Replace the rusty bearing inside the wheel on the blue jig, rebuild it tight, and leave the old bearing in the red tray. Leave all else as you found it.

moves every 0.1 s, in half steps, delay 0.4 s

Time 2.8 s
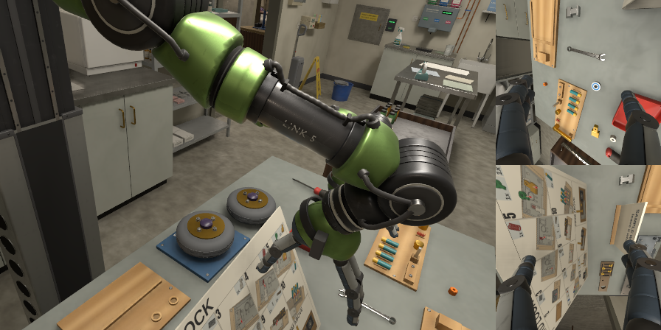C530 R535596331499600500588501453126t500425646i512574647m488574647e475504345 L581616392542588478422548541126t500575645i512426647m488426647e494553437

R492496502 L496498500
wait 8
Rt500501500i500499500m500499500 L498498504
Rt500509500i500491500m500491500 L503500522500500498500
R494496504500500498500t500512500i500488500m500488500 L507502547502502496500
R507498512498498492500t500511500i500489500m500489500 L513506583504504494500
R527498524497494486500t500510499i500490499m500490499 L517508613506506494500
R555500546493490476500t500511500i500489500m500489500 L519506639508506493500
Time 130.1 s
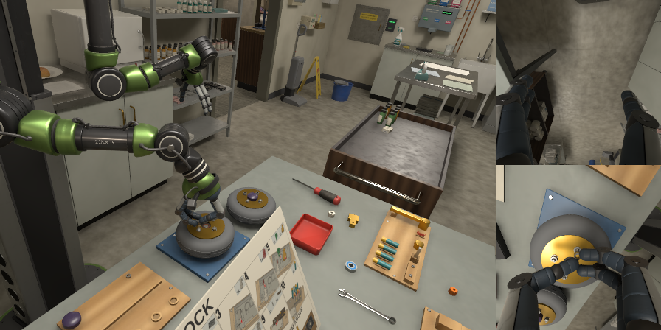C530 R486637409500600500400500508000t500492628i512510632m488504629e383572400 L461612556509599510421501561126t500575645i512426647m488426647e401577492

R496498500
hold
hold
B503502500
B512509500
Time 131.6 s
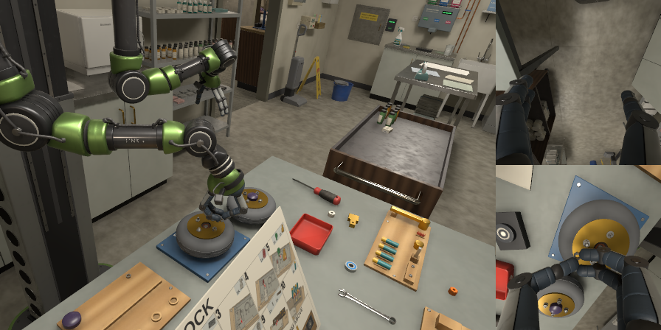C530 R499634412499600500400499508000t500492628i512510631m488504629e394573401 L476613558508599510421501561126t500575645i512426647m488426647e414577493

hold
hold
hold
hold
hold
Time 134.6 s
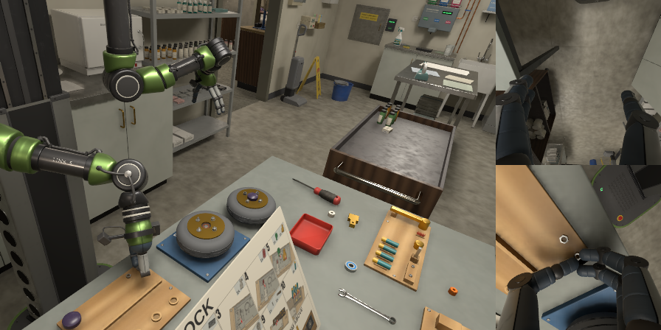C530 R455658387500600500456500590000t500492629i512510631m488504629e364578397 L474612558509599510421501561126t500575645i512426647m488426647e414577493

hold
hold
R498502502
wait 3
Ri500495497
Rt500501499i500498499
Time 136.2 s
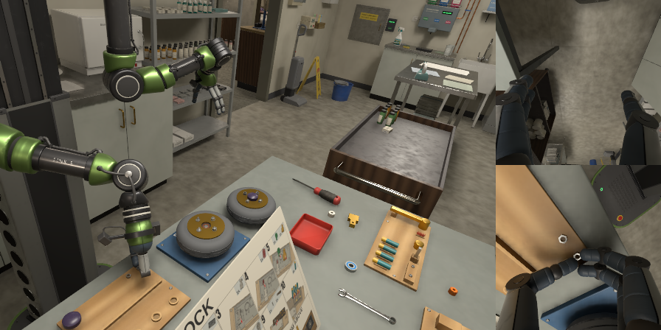C530 R455658387500600500456500590002t500490629i512511631m488506629e364578397 L474612558509599510421501561126t500575645i512426647m488426647e414577493

hold
R498498500
Rm500501500
R498496500t500499500
Rt500501500
R498498500
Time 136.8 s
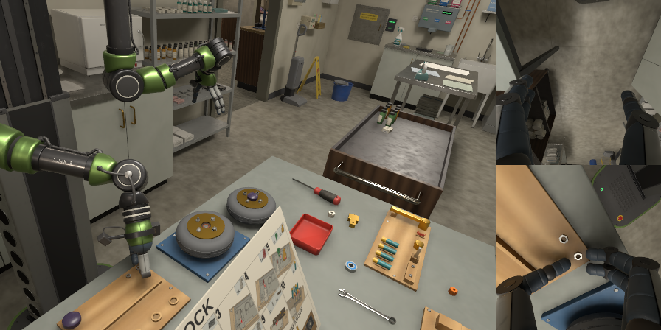C530 R455658387500600500456500590020t500480630i512518631m488517630e364578398 L474612558509599510421501561126t500575645i512426647m488426647e414577493

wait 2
R498480500500520498500t500501500i500499500m500499501
R498462500500544496500m500499501
R498442500500578492500m500499500
R496434500503602488500
R496428502505618482500
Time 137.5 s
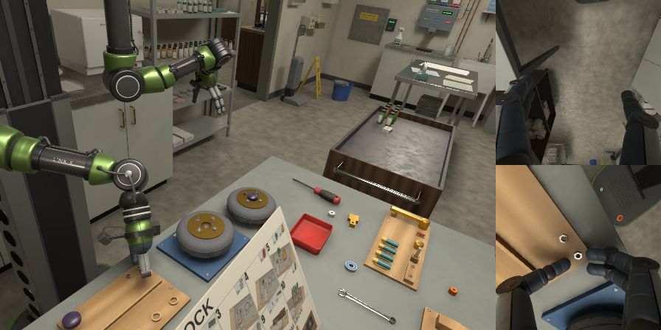C530 R455658387500600500456500590020t500481630i512518631m488518630e364578397 L474612558509599510421501561126t500575645i512426647m488426647e414577493

R498428504508622474500
R505430510514624467500
R513438517521622459500
R524452526531620454500
R534468534539618450500
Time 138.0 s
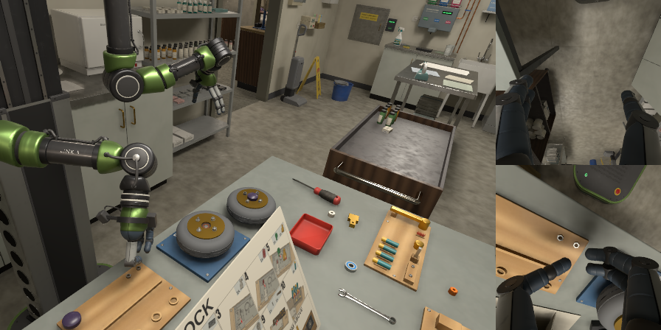C530 R455647387507600500510499600018t500482630i512517631m488517631e367577398 L474612558509599510421501561126t500575645i512426647m488426647e414577493

R544482541549616459500
R549490543556614473500
R553494543559612494500
R555496544559612512500
R557498546554614527500
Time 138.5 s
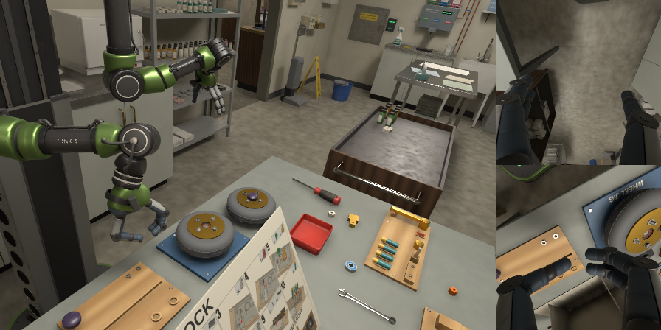C530 R460635391536593498579470553018t500482630i512517631m488517631e367577398 L474612558509599510421501561126t500575645i512426647m488426647e414577493

R559498546550616537500
R557498546541618543500
R557496546533620544500
R555496548526622540500
R553496547518622535500
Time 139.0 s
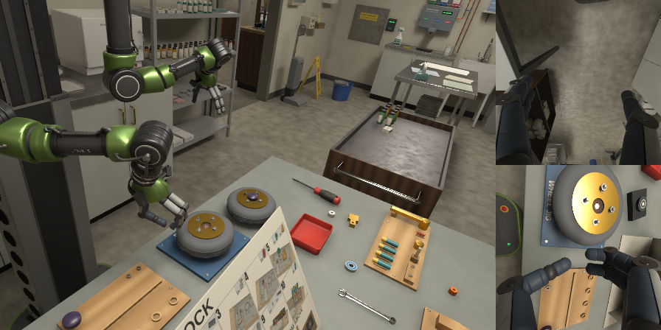C530 R471634401540592500585463463018t500482630i512517631m488517631e378577397 L474612558509599510421501561126t500575645i512426647m488426647e414577494

R553500547512624527500
R551502547507624518500
R545506543505624510500
R536510534502622504500
R523514521502604500500
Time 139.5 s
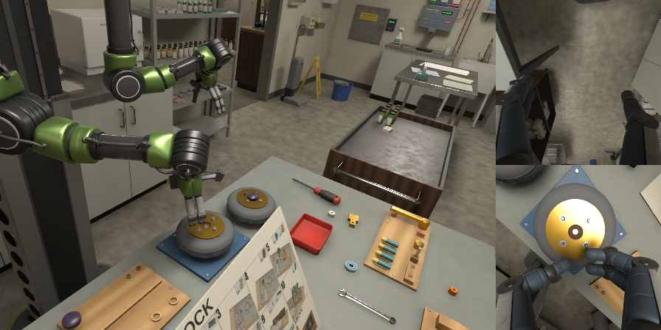C530 R483634411510599500527497404018t500482630i512517631m488517631e396572397 L474612558509599510421501561126t500575645i512426647m488426647e414577493

R511516511500582498500
R502512502500550498500
hold
hold
R498500498
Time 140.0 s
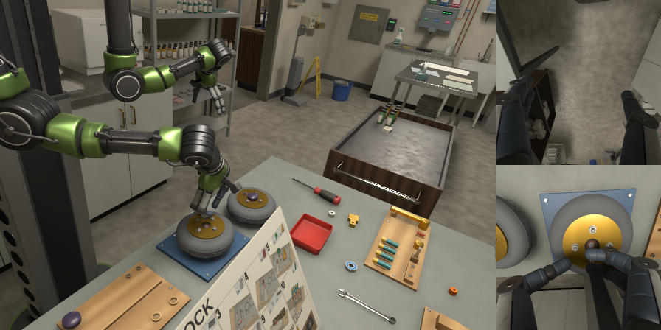C530 R493635419499600500442499419018t500482630i512517631m488517631e397572400 L474612558509599510421501561126t500575645i512426647m488426647e414577493

hold
hold
R496506498500494498500
R496512498500488498500
R496520498500484498500
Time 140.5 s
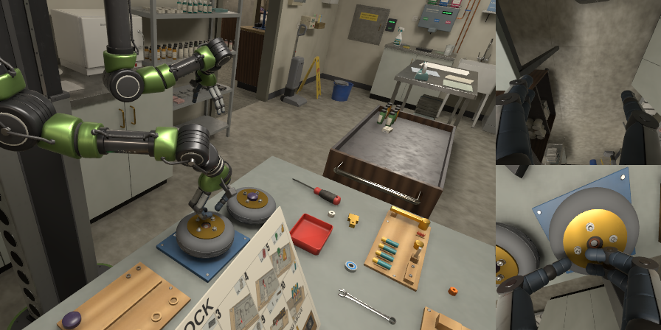C530 R493637420499600500426500433018t500482630i512517631m488517631e395573400 L474612558509599510421501561126t500575645i512426647m488426647e414577493

R496520498498484500500
R496518500
R498514500
R498508500
hold
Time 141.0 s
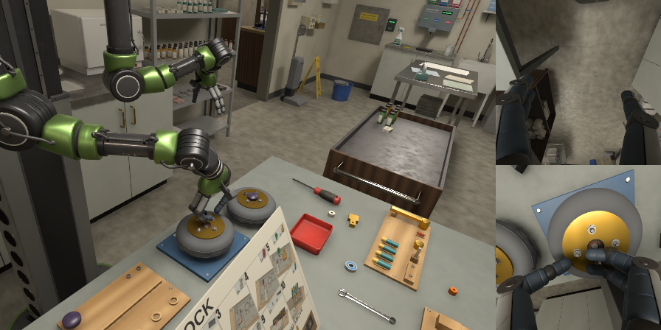C530 R493639420500600500430500429018t500482630i512517631m488517631e395572400 L474612558509599510421501561126t500575645i512426647m488426647e414577493

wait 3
Rt500505500i500495500m500495500
hold
Rt500505500i500494500m500495500
Rt500505500i500494500m500495500
Rt500505500i500494500m500495500
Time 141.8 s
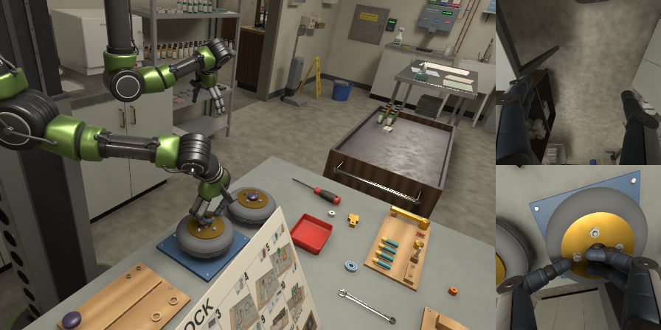C530 R493642419500600499432500426018t500482630i512517631m488517630e396572400 L474612558509599510421501561126t500575645i512426647m488426647e414577493

Rt500503500i500494499m500495500
Rt500499499i500494499m500495500
Rt500501499i500498499m500500499
Rt500511493i500492495m500495497
Rt500520486i500486490m500490493
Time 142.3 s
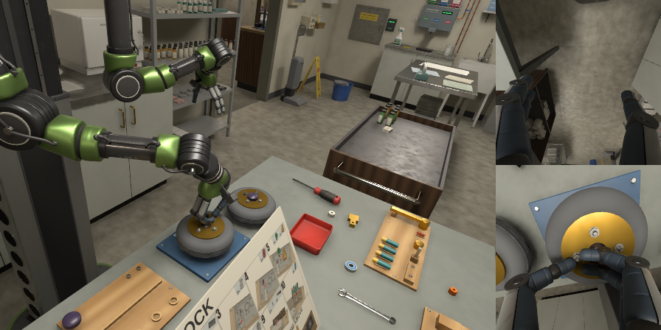C530 R493642420500600499432500426004t500489630i512510631m488510631e396572400 L474612558509599510421501561126t500575645i512426647m488426647e414577493

Rt500522482i500481486m500485490
Ri500479485
R494500496500474500500t500520483i500477484m500490493
R494500494500430500500
R495500492500390500500i500476483
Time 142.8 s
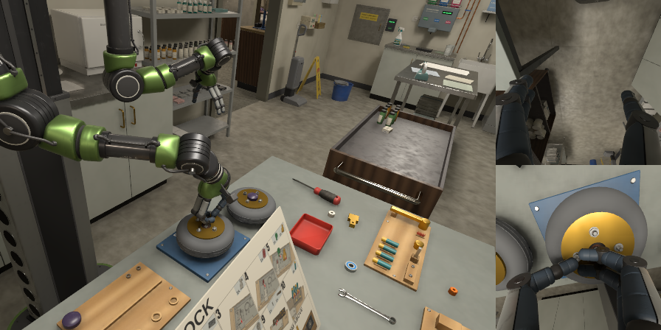C530 R493642420500600499432500426000t500492628i512509632m488503628e396572400 L474612558509599510421501561126t500575645i512426647m488426647e414577493

R497500490502366500500
R497500490502358498500
R499500490502356498500
R501502490502356498500
R502500492500358498500
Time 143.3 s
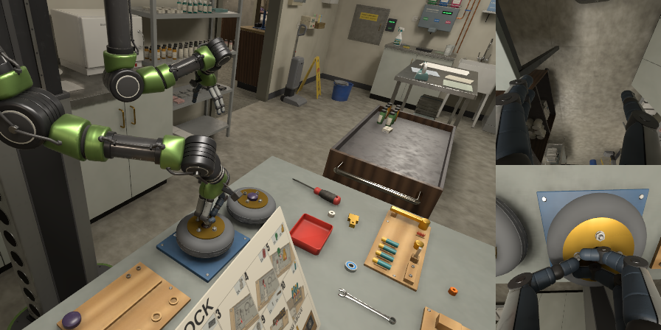C530 R493642419500600498459499409000t500493628i512510632m488499626e401570399 L474612558509599510421501561126t500575645i512426647m488426647e414577493

R502500492498358498500
R504500494496358496500
R504500496496356498500t500520485i500476482
R504500498494356498500
R504500498492356500500
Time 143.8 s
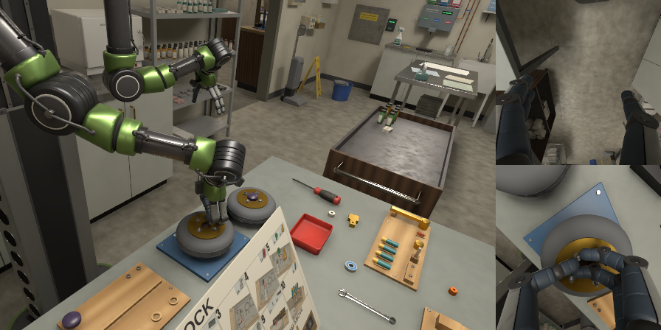C530 R494642418503600500558498418000t500493628i512510632m488498626e420560400 L474612558509599510421501561126t500575645i512426647m488426647e414577493

R504500500492358500500
R504500502492358502500
R504500504492358503500t500519486i500475481m500492494
R502500504492356503500
R500500506492356503500
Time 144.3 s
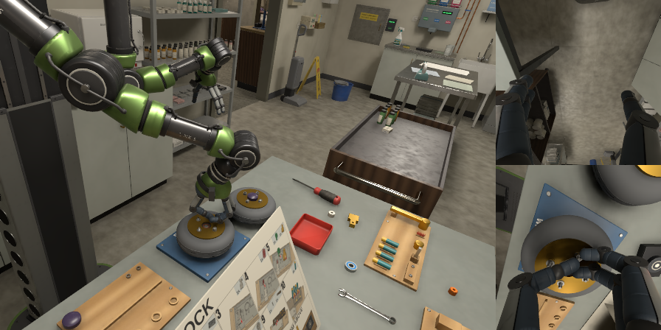C530 R495642417506600502599494509000t500493627i512511632m488498626e431549407 L474612558509599510421501561126t500575645i512426647m488426647e414577493

R498502506494356504500
R498502506494356502500
R496502506496356502500
R494502506496356500500
R492502503498356498500
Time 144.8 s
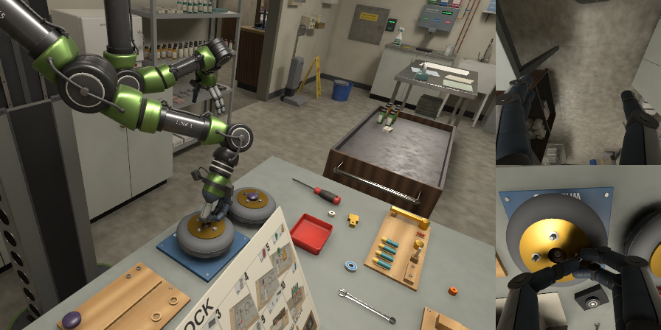C530 R496641418502600502542497591000t500493628i512510632m488498626e424555413 L474612558509599510421501561126t500575645i512426647m488426647e414577493

R490502503498356498500i500475480
R490500501500362498500
R490500499500370496500
R492500500500384496500
R494500500500422494500
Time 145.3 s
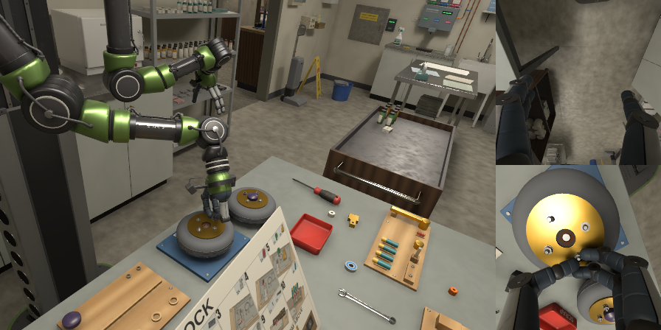C530 R496641420499600501442499581000t500493628i512510632m488498626e405567410 L474612558509599510421501561126t500575645i512426647m488426647e414577493

R496500500500460496500
Rt500519487i500474479
hold
hold
Rt500519487i500477483
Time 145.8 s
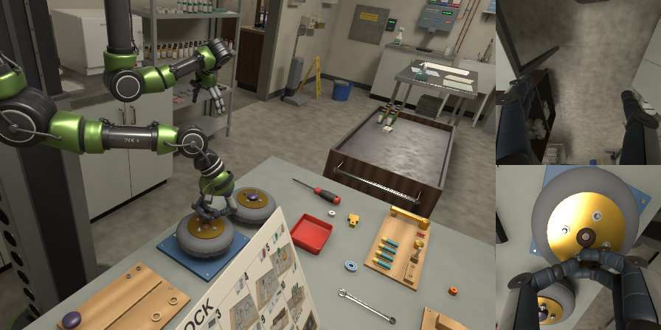C530 R495641420499600499400499506000t500493628i512510632m488498626e394573404 L474612558509599510421501561126t500575645i512426647m488426647e414577493

Rt500509495i500486492m500496497
R496500498500502500500t500499500i500499500m500500499
R496496500500510500500t500498500i500501500m500502500
R498492500500524500500t500497500i500503500m500503500
R500490500500558500500t500496500i500505500m500504500
R502490498500592500500t500491500i500509499m500513501
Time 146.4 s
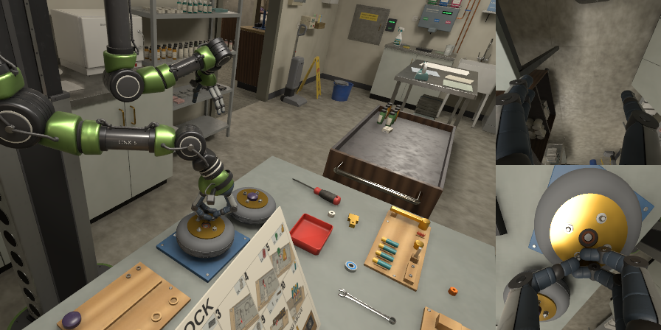C530 R495641420500600499400500500000t500493628i512510632m488498626e393573403 L474612558509599510421501561126t500575645i512426647m488426647e414577493

R504492498500620500500t500493501i500505499m500514503
R506494498500634498500t500495501m500512503
R506496496500642498500t500498501m500507503
R506496494498646498500
R504496492498646498500m500502501
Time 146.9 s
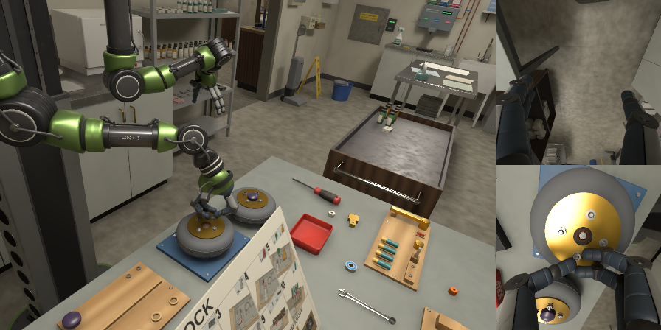C530 R494640420499600500404499528004t500488628i512514632m488504627e395572405 L474612558509599510421501561126t500575645i512426647m488426647e414577493

R502496492500646498500i500500499
R498498492502646498500m500501500
R497496490502646498500
R495496490502646500500
R493496490504646500500
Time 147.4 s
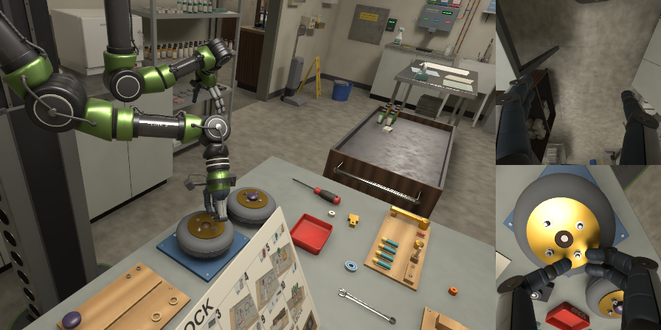C530 R496640419500600501475499597017t500483629i512517631m488516630e411564412 L474612558509599510421501561126t500575645i512426647m488426647e414577493

R491496491504646500500
R490498493504646500500
R488498495504646500500
R488498495506646502500
R488498497506646502500
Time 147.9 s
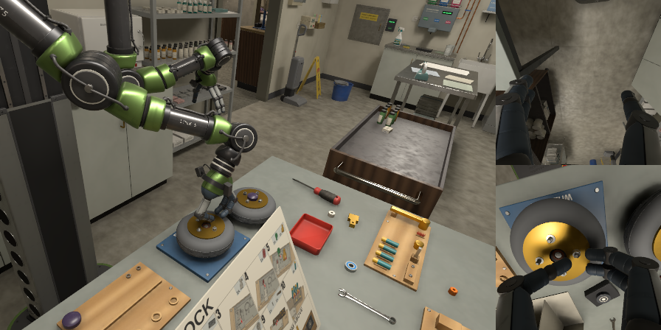C530 R496640418503600501573497568017t500483629i512517630m488517631e429550412 L474612558509599510421501561126t500575645i512426647m488426647e414577493

R490498499506646504500
R490498503504646504500
R490498503504646504500
R490500505502646502500
R492502507502646502500
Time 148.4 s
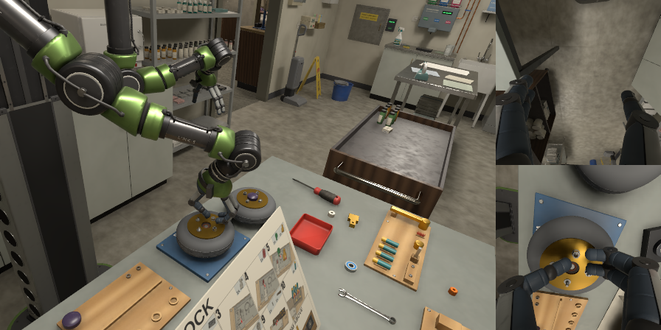C530 R495640417504600500594497467017t500483629i512517630m488517631e429552404 L474612558509599510421501561126t500575645i512426647m488426647e414577493

R494506508502646500500
R496508508502644500500
R496508506502612498500
R498504504502564498500
hold
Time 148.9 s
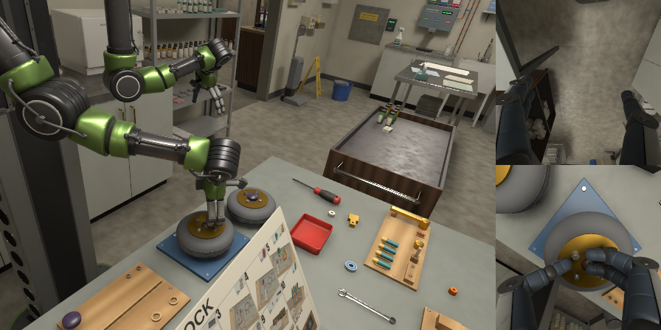C530 R493640418500600499515499401017t500483629i512517630m488517631e411565399 L474612558509599510421501561126t500575645i512426647m488426647e414577493

hold
hold
hold
hold
hold
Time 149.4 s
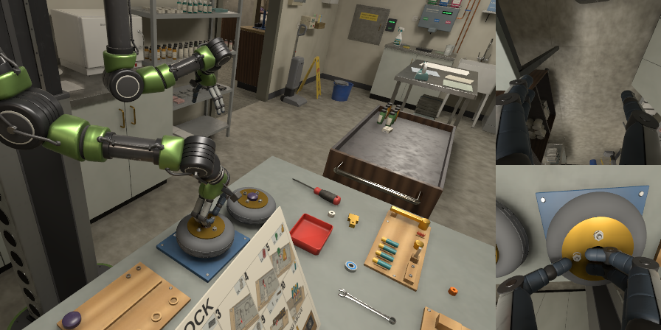C530 R493642419500600500447500415017t500483629i512517630m488517631e399571399 L474612558509599510421501561126t500575645i512426647m488426647e414577493

R496498498
R496498498
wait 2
Rt500505500i500495500m500495500
hold
Rt500505500m500495500
Rt500505500i500495500m500495500
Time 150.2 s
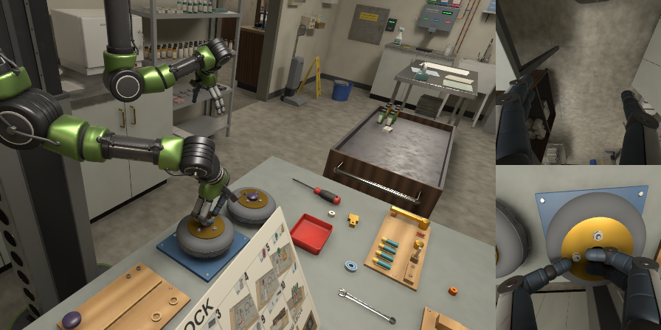C530 R493642419500600500447500415017t500483629i512517630m488517631e399571399 L474612558509599510421501561126t500575645i512426647m488426647e414577493

Rt500505500i500495500m500495500
Rt500499500i500495500m500495500
Rt500498500i500495500m500495500
Rt500502499i500499500m500500499
Rt500507497i500499499m500499499
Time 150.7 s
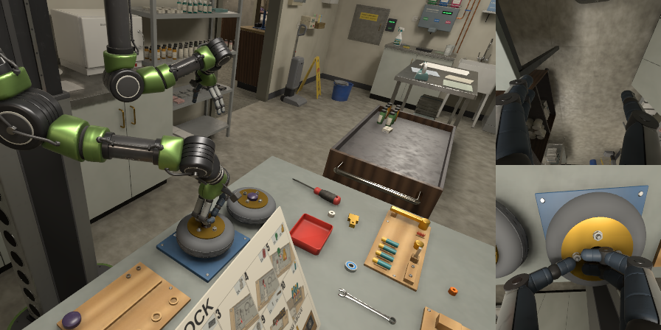C530 R493642419500600500447500415005t500489630i512511630m488511631e399571399 L474612558509599510421501561126t500575645i512426647m488426647e414577493

Rt500509496i500498498m500498498
R496500498500486500500t500506497m500498499
R496500496500442500500
R496500494500396500500i500495497
R497500492500366498500t500504498m500499499
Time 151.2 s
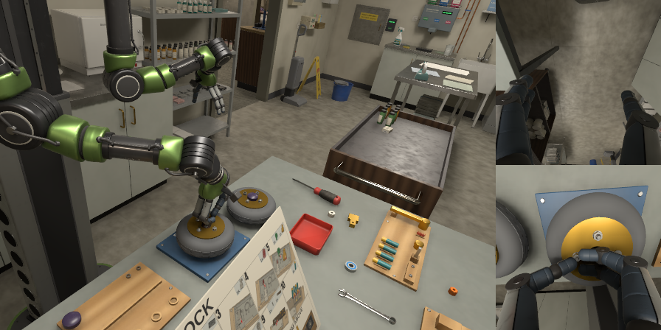C530 R493641419500600500447500415000t500491629i512509631m488507630e399571399 L474612558509599510421501561126t500575645i512426647m488426647e414577493

R499500492500354498500t500505498i500494497
R500500492500352496500
R500500494500350496500m500499500
R502500494498350496500
R502500496496350498500
